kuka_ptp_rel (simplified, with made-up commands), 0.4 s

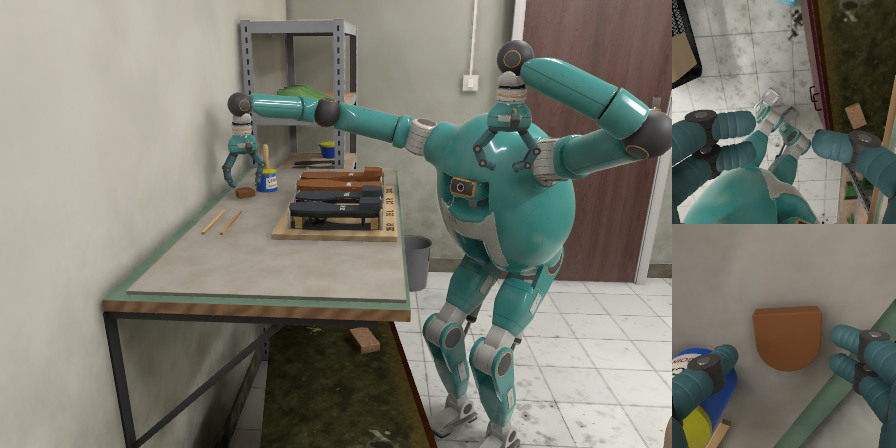R joints 120 78 -86 49 102 -97 8, 600 -500 62, 0 0 -100, 99 -17 0, 65, tips 0 -42 145, 12 41 147, -12 41 147. L joints 128 92 -55 116 -54 115 16, 367 273 199, 0 0 -100, 65 -76 0, 35, tips 0 27 130, 12 -26 131, -12 -26 131. Torso joints 372. Base. Camera 1344 944 466, -57 -75 -33, -79 61 -1

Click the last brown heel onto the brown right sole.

R: PTP_REL {A1 -1.80, A2 -0.08, A3 0.31, A4 0.70, A5 0.19, A6 1.66, A7 0.38}
R: GRIP(66.4)
